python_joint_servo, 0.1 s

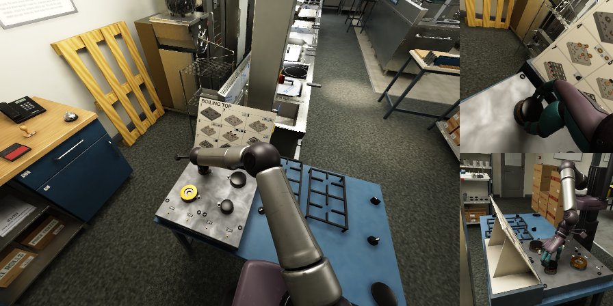R joints -38 73 30 60 98 -39 -97, 523 532 108, 0 0 -100, 94 35 -1, 54, tips 16 10 125, 24 80 125, 6 79 125, -10 43 56, -22 41 51. Torso joints 822. Base. Camera 16 185 885, 62 23 -75, 35 -94 0
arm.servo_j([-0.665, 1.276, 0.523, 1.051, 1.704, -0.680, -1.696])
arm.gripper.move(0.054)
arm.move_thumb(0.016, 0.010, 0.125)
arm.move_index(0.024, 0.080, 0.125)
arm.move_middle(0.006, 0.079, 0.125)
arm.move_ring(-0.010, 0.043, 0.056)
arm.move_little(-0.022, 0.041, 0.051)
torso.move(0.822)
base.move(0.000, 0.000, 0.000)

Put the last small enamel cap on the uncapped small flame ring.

arm.servo_j([-0.668, 1.289, 0.518, 1.043, 1.697, -0.674, -1.689])
arm.gripper.move(0.039)
arm.move_thumb(0.018, 0.041, 0.118)
arm.move_index(0.023, 0.065, 0.123)
arm.move_middle(0.006, 0.064, 0.120)
arm.move_ring(-0.011, 0.043, 0.056)
arm.move_little(-0.021, 0.041, 0.051)
